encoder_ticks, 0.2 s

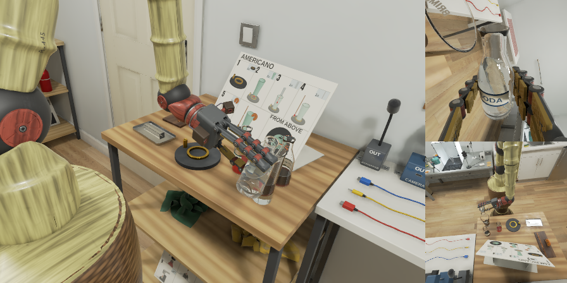R joints -3 23 25 125 -83 73 -85, 397 -243 169, -4 -95 -31, -23 -29 93, 54. Torso joints 256. Base. Camera -89 -466 535, 70 51 -50, 61 -79 6
2014,2306,2338,3466,1109,2874,1085,54,256,0,0,2048

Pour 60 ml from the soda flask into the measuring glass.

2015,2306,2327,3471,1109,2880,1020,44,256,0,0,2048
